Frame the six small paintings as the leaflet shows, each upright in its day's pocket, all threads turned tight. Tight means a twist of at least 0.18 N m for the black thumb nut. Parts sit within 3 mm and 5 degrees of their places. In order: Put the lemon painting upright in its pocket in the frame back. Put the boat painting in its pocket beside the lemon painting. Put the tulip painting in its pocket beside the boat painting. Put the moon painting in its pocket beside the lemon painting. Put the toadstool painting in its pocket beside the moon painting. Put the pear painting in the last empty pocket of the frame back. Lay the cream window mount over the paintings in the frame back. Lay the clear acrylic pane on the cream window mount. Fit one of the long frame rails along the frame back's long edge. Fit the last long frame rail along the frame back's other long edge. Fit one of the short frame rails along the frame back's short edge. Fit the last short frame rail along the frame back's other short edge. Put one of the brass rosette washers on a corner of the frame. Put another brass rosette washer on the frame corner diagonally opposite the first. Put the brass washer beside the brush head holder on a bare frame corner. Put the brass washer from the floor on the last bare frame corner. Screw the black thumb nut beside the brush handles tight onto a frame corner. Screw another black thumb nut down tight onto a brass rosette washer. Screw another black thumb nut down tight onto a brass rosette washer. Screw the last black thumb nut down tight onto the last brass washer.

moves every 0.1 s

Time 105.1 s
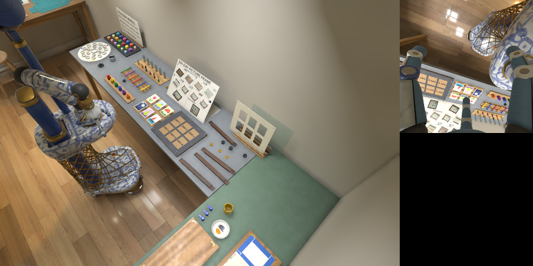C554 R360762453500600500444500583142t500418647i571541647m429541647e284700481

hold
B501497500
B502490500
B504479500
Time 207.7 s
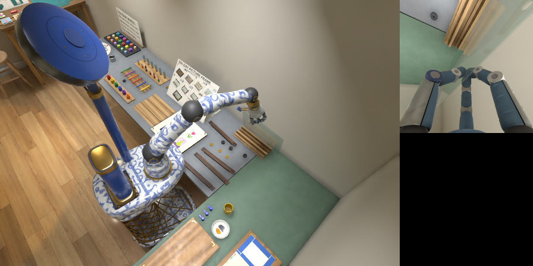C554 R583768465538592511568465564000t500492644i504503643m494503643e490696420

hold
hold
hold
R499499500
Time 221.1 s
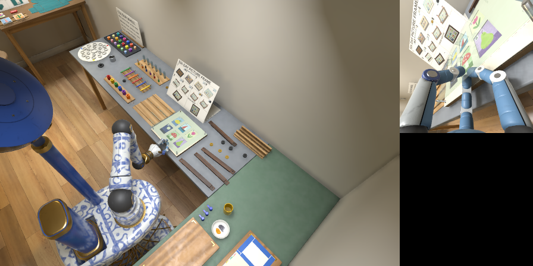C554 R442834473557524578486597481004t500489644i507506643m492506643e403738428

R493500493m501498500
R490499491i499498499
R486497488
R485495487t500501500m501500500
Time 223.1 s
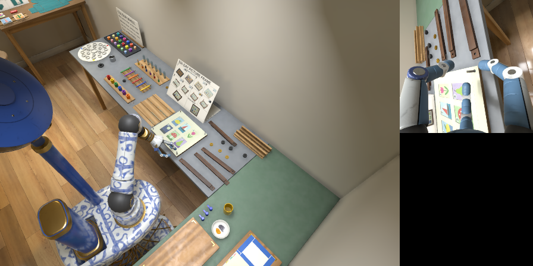C554 R456822449571567480436574519050t500467647i529517646m471517647e419715416

R536497478507549519500
R536497477510549517500e555499482
R537498476513549514500
R537500475515548512500
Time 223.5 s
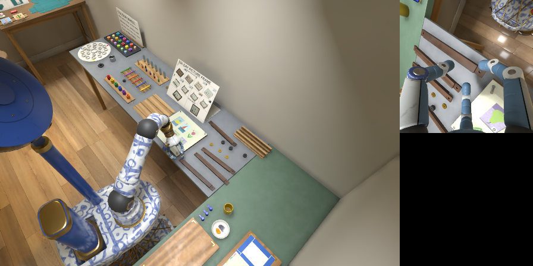C554 R470822439529585456453553571050t500467647i529517646m471517647e441714409

R536501475518548509500
R536501473519548505500
R535502473519548502500
R534503473519548499500
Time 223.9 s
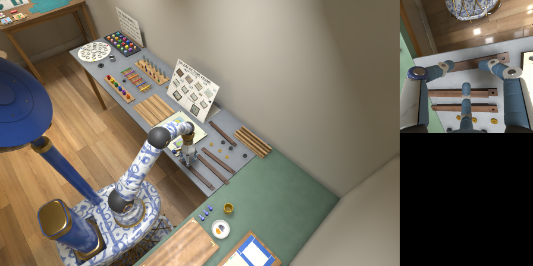C554 R484823428497596473511527596050t500467647i529517646m471517647e456710394

R532505474518546496500
R529508476516543494500
R522510482512535493500
R514511488508526493500
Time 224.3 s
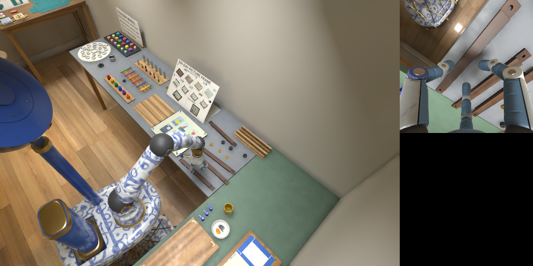C554 R494827420497600496563505577050t500467647i529517646m471517647e460705382

R506508494505515496500
hold
R501500499
R500500500
R500500500500500499500
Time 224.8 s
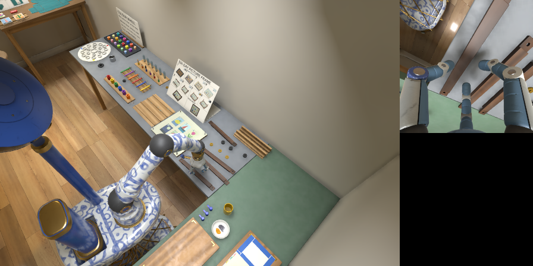C554 R495829419499600500570501572050t500467647i529516646m471517647e460704381

R500506500
R500514500
R501520500
R501522500t500501500m501500500
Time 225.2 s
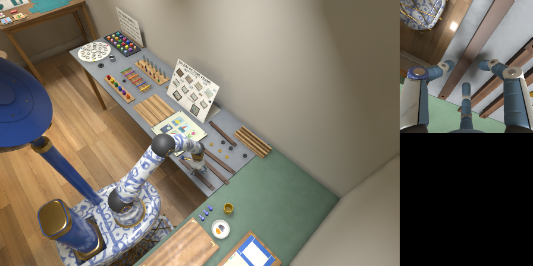C554 R496834419500600499570501571050t500467647i529516646m471517647e462707383

R500520500t500507500i495497500m506497500
R500516500t500512500i490494500m510494500
R500510500500500501500t500512500i490494500m510494500
R500505500499500502500i490494500m510494500
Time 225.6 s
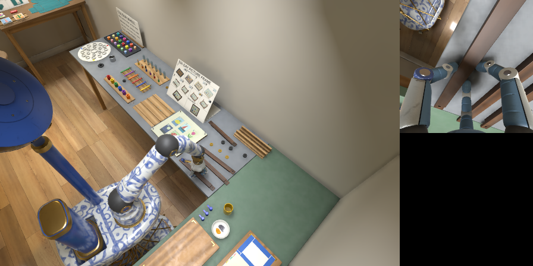C554 R496840419499600499570501572035t500475647i522514647m478514647e465711386

R500502500497500502500t500504498i497497498m503497498
R499503501497500503500t500510495i492493495m509492495
R499503501497500503500t500516492i485489490m516489490
R499503500497500503500i485489491m516489491
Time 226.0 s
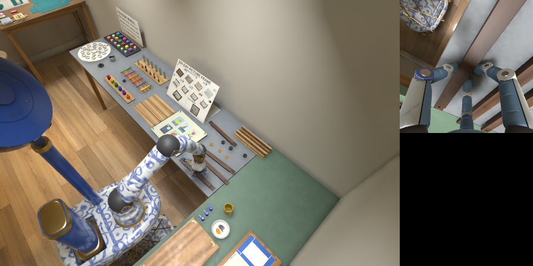C554 R496841419496600496570506571028t500476647i516513645m484513645e466713387

R500502500497500503500t500517492i486489492m514489492
R500501500497500503500t500517493i492489495m507488495
Ri492489495m508489495
R500501500
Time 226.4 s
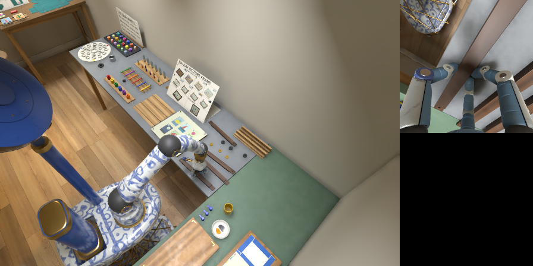C554 R496841419493599492570511571021t500476647i510512642m490512643e467715388

hold
R500501500500500501500
hold
hold
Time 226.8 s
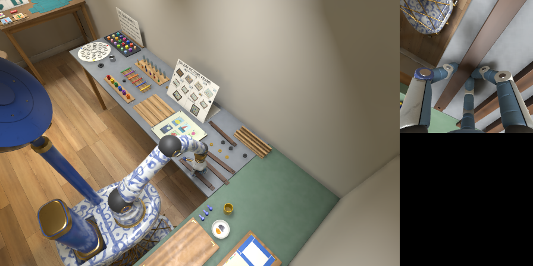C554 R496841419492599492569512571020t500476647i509512642m491512642e467715388

R500490500
R499479501
R495468505
R490464511
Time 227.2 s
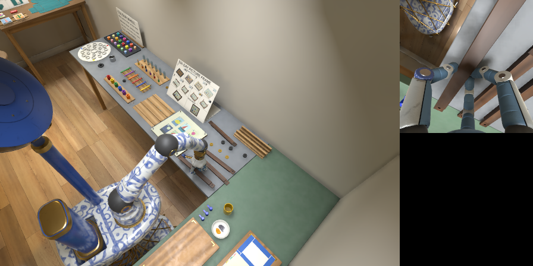C554 R494832421492599492569511571020t500476647i509512643m491512643e464711386

R481466521500501500500
R472472530
R466479537499502500500
R464485539
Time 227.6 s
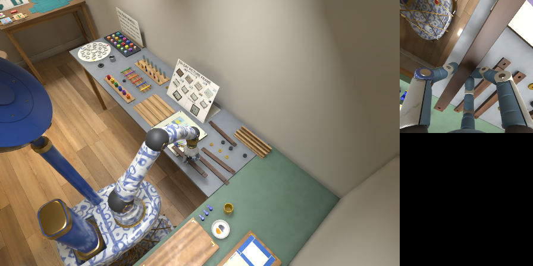C554 R483821434492599492571511569020t500476647i509512643m491512643e455704389

R464489540500501501500
R463492540500501501500
R463495540500502500500
R463497540
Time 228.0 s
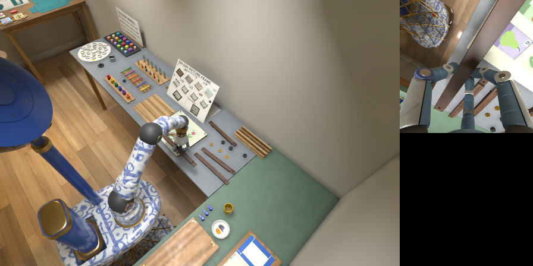C554 R467818451492599492573512568020t500476647i509512643m491512643e447705397

R463498540
R463500540500501501500
R463503540500502501500
R464505540501502500500
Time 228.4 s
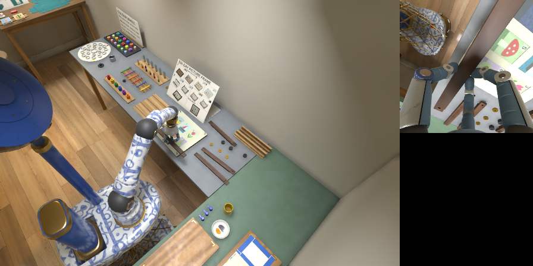C554 R452819468491599491574512566020t500476647i509512643m491512643e441711406

R467509536
R471513531501501500500
R481517520
R491518510
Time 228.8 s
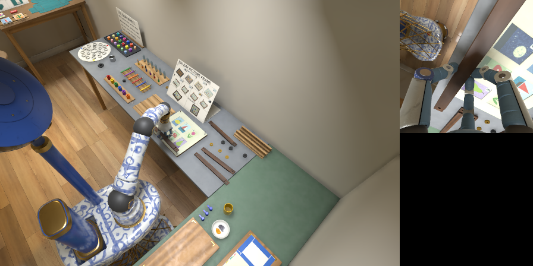C554 R441825479491599492575512566020t500476647i509512643m491512643e435719415

R498511503
R500504500
hold
hold
hold
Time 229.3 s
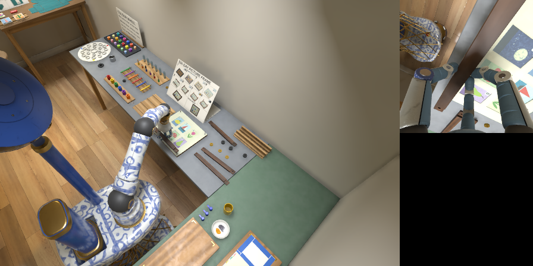C554 R441827479491599492575512566020t500476647i509512643m491512643e435721416

R501501501501501500500
R503503502
R503505501
R502505500
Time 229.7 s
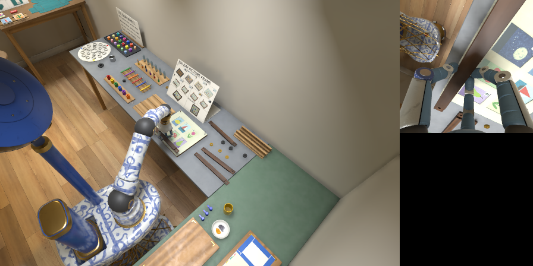C554 R442828480491599493575511565020t500476647i509512643m491512643e436722417

R500505500
R500505500
R500505500
R500505499
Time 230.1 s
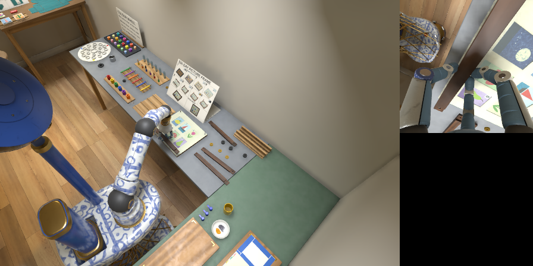C554 R442830480491599493575511565020t500476647i509512643m491512643e436723417

R499504499
R499504500
R499505500
R500505499
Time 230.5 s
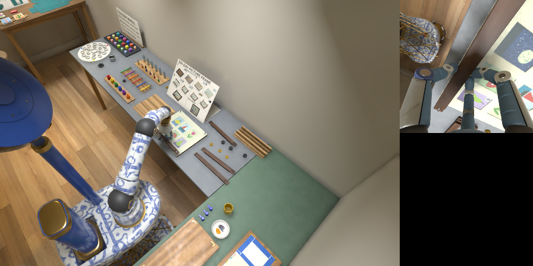C554 R441833480491599493575511565020t500476647i509512643m491512643e436724418

R500505499
R500505499
R500505500
R500505500
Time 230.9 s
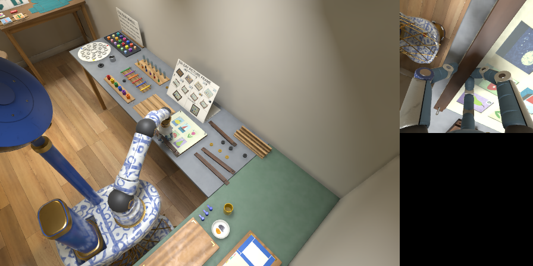C554 R442835479491599493575511565020t500476647i509512643m491512643e436726419

R500505500
R500505500
hold
hold
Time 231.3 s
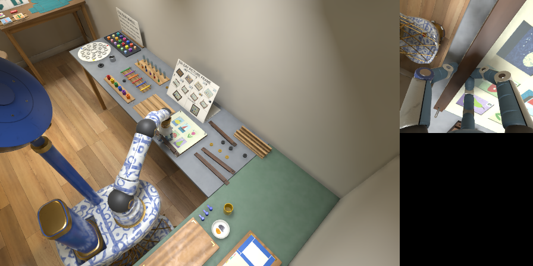C554 R442836479491599493575511565020t500476647i509512642m492512642e436727419

R500500500501500500500t500516494i496491496m505491496
R499499499502501498500t500508497i503495500m497495500
R499498499503501497500t500499499i513501503m487501503
R499498499503500497500t500495500i517503504m483503504
